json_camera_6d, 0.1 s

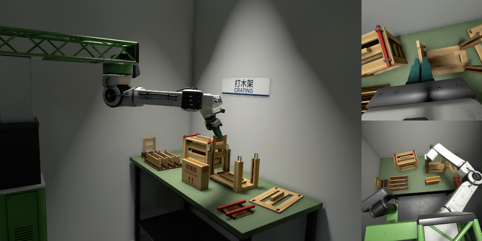R 233 95 1568, 44 81 39, 53 12 -84, 7. Base. Camera 1355, 3 -99 -14
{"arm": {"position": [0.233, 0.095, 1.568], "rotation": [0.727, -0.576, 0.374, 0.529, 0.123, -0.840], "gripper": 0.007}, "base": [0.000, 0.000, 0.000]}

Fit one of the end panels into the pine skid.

{"arm": {"position": [0.232, 0.132, 1.572], "rotation": [0.727, -0.577, 0.373, 0.528, 0.123, -0.840], "gripper": 0.000}, "base": [0.000, 0.000, 0.000]}
